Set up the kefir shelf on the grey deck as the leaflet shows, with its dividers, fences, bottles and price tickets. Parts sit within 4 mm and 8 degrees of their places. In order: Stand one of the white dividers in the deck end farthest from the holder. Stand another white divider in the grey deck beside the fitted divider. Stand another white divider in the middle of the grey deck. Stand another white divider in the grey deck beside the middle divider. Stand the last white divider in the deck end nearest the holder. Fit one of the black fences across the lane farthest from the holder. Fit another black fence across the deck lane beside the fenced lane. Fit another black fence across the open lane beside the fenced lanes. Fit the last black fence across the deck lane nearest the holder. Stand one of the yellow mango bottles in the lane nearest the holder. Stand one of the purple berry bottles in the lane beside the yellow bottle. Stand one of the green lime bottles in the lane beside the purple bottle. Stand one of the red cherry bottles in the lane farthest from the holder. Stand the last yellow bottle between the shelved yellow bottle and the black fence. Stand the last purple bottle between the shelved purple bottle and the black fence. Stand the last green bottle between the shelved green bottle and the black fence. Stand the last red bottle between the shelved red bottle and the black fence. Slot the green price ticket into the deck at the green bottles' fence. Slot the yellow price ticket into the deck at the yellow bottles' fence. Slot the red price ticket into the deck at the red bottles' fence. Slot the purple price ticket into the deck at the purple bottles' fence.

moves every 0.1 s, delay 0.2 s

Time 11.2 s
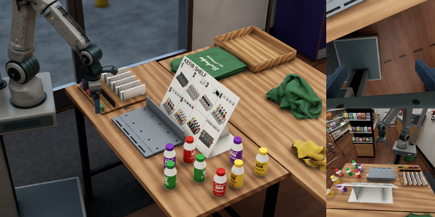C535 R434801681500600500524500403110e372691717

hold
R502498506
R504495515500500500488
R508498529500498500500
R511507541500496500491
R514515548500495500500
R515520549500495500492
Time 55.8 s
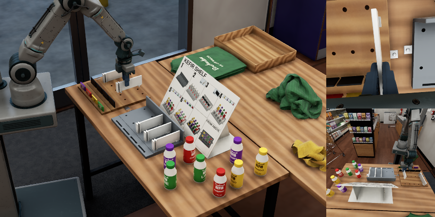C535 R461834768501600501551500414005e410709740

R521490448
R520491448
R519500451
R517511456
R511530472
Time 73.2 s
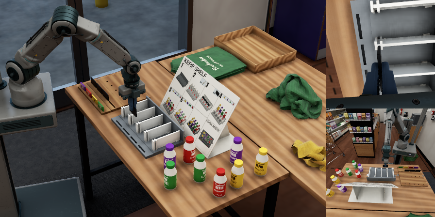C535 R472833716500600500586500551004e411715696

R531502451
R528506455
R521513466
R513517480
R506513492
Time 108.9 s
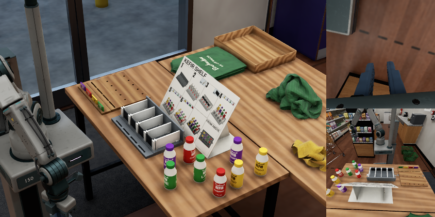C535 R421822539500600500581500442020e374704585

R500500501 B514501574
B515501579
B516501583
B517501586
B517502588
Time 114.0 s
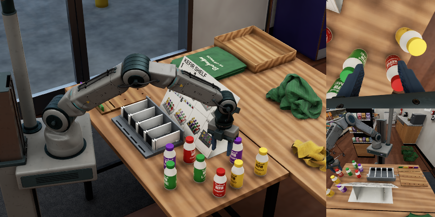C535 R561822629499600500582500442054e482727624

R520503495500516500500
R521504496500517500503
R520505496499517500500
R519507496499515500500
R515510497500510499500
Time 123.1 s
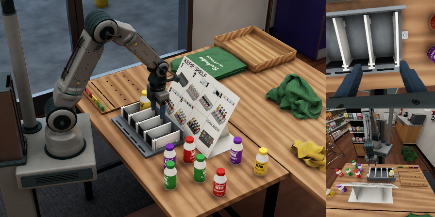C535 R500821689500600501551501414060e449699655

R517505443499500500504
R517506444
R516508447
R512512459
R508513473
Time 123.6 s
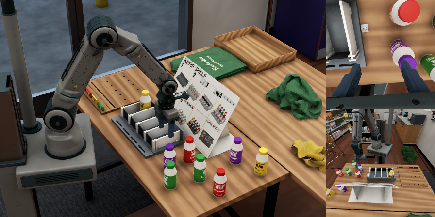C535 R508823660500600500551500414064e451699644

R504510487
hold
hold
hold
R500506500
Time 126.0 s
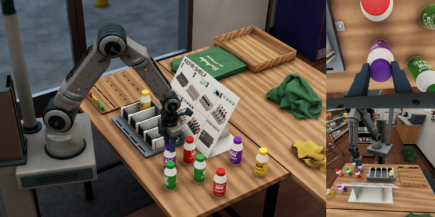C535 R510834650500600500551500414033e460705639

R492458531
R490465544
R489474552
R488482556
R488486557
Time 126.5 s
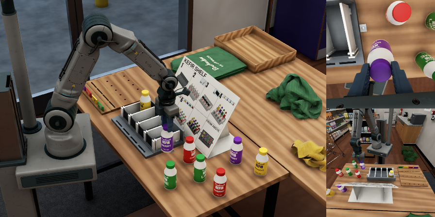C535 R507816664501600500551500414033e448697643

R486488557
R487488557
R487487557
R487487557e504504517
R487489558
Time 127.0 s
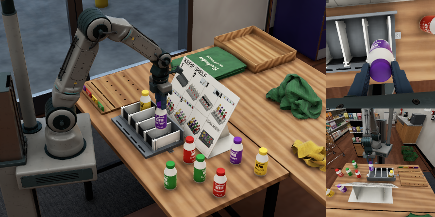C535 R501809693501600500551500414033e444697653

R487493557
R487506555
R489521549
R493539533
R496548518
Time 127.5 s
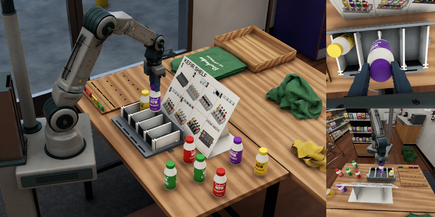C535 R495808722501600500551500414033e447700664

R498545506
R499534501
R500518499
hold
hold
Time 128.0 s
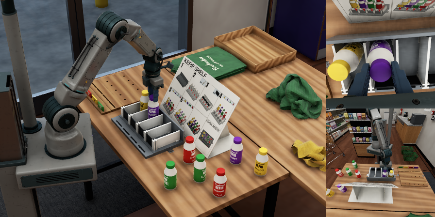C535 R494828730500600500551500414033e457710675

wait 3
R500501499
R500504499
R500505499
R500504500
hold
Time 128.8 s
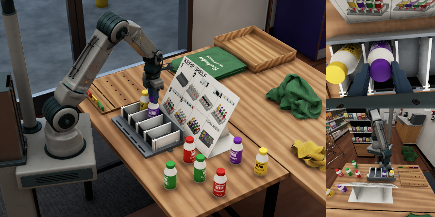C535 R494829729501600500551500414033e458711676

hold
R500501500500500500517
hold
hold
hold
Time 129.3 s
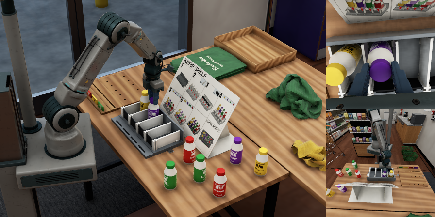C535 R494830729501600500551500414044e458711677

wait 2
R501487498
R503474493
R509467481
R516470467500500500503
R523480457
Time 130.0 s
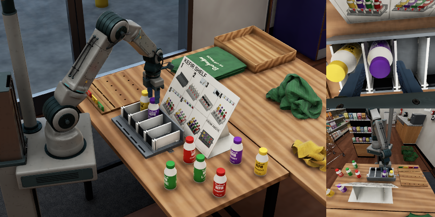C535 R494826728501600500551500414050e456709674

R525491451
R525500449
R526504449500500500503
R526505449
R526504449
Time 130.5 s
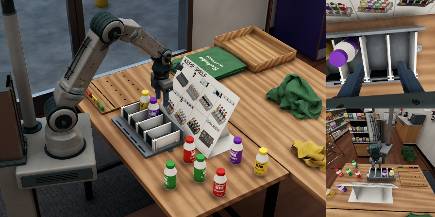C535 R504817707501600500551500414053e454703661

R525504449
R525505449500500500503
R526505449
R526505449
R526504449
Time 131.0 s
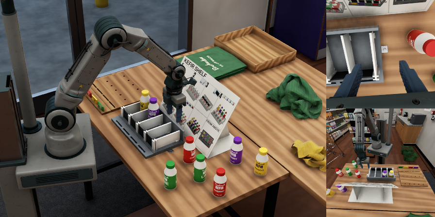C535 R517820681501600501551500414059e458704649

R526504449499500500503
R526505449e514511474
R526506449
R525507450
R523508453
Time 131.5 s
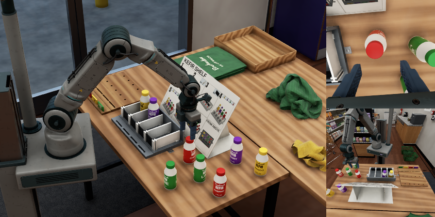C535 R530822655500600500551500414062e464708637

R518511463
R513513475500500500503
R506509488
hold
hold
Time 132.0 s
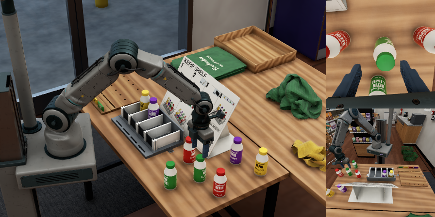C535 R540827633500600500551500414063e471715627

hold
hold
hold
R500507500
R501513500500500500487
R500516500
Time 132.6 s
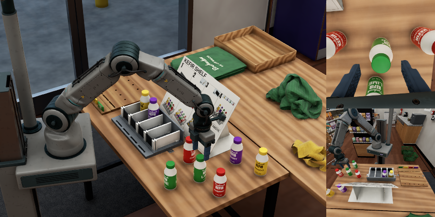C535 R540828632500600500551500414065e471715626

R500512500
R499509500
R500505499
hold
hold
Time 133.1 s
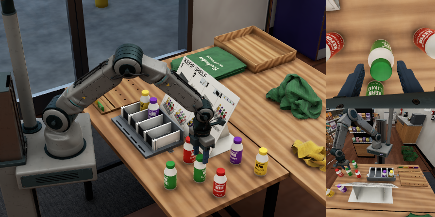C535 R541834632500600500551500414052e474718626

R500500500500500500476
hold
hold
hold
hold
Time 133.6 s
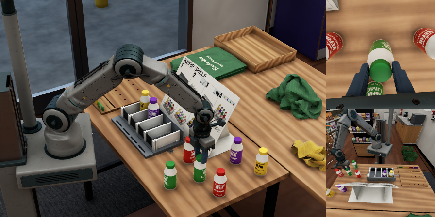C535 R541834632500600500551500414033e474718626

R500500500500500500494
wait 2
R497487501
R493474504
R480466510
R466468518
R456476525
R453483531
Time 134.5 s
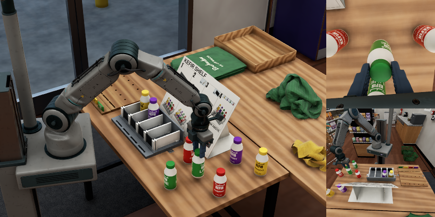C535 R537826634500600500551500414033e469713628

R458489538
R466489545
R474489551
R480489554
R485490556
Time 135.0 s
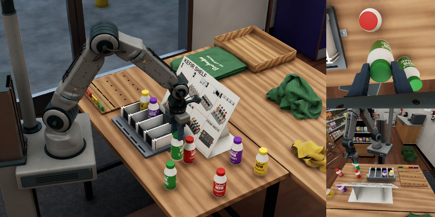C535 R517818651501600500551500414033e453700636

R488490557
R490490557
R489490557
R489490557
R489491557
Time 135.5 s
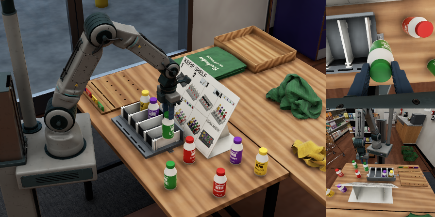C535 R509813680500600500551500414033e449698648

R489498556
R490509552
R493527537e520516521
R496542520
R498543506
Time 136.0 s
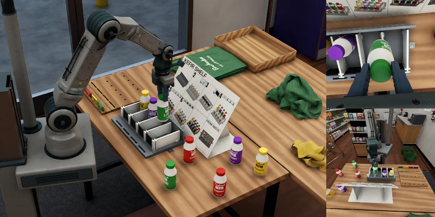C535 R504811708500600500551500414033e452701660

R499533501
R500517499
hold
hold
hold
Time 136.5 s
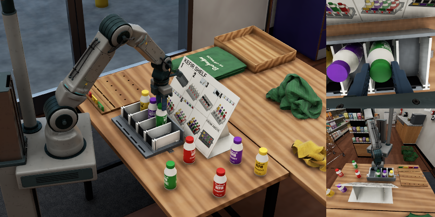C535 R503829714500600500551500414033e461709666

hold
hold
R500502500
R500504500
R500505500
R500504499
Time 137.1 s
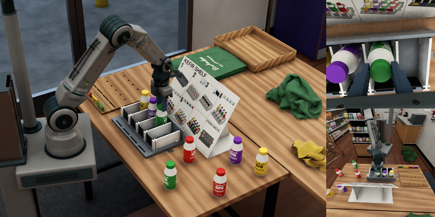C535 R503829714500600500551500414033e461709666

hold
hold
hold
R500501500500500500517
hold
hold
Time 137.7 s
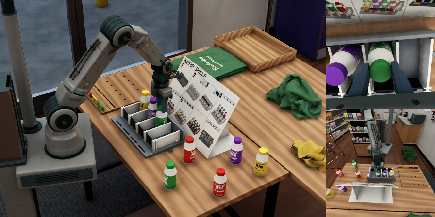C535 R503830714500600500551500414033e462710667

hold
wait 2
R500487499
R502474496500500500503
R508465485
R516468471
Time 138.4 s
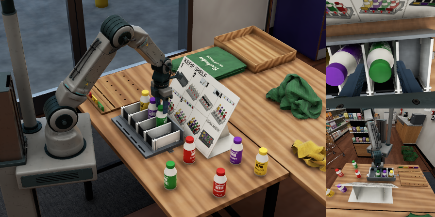C535 R503829714500600500551500414050e461709666

R524482460
R527497453500500500504
R529507450
R529509449500500500503
R529508450
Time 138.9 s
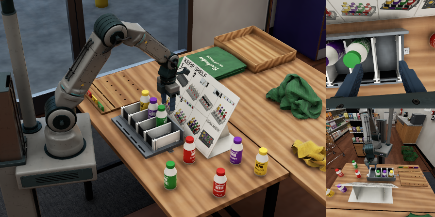C535 R511818698500600501551500414057e458704656

R528508450500501500503
R528510451
R526511453
R521514464
R513515477
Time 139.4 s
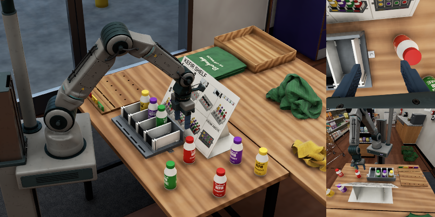C535 R525822673500600501551501414063e464707644

R506511490
hold
hold
R500499500
R500501500
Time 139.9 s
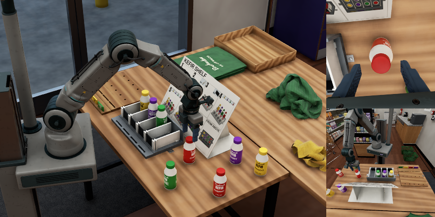C535 R532828662500600501550501414063e469712640

R500506500
R500512500499500500489
R500515500
R500513500500500500500
R500509499
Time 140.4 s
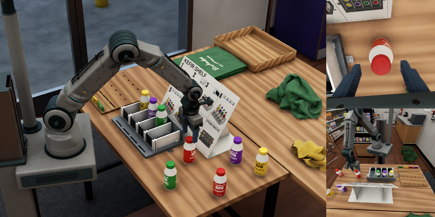C535 R532830662500600500551500414062e470712640

R500505499
hold
hold
R500500500500500500476
hold
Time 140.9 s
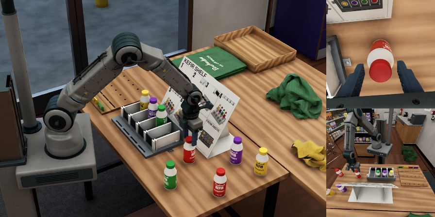C535 R532834662500600500551500414052e472714640

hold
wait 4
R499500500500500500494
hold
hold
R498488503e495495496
